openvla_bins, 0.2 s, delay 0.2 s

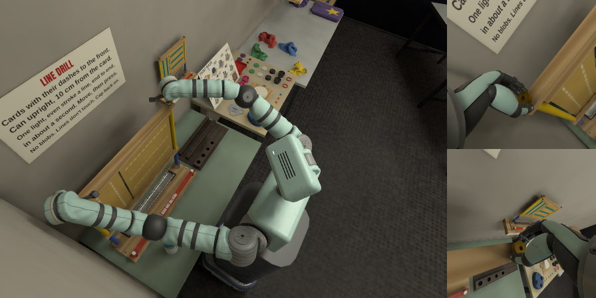R -249 -212 1132, -10 54 83, -21 -83 51, 22, tips 13 23 104, 20 56 105, 5 58 105. L -512 188 843, -10 53 84, 79 56 -26, 22, tips 13 -23 104, 20 -58 105, 6 -58 105. Base. Camera 1481, 10 -54 -84

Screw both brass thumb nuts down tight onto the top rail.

128 128 128 128 128 128 23 127 127 128 128 129 128 128 128 128 128 128 128 128 128 128 22 129 124 127 128 129 128 128 129 128 128 128 128
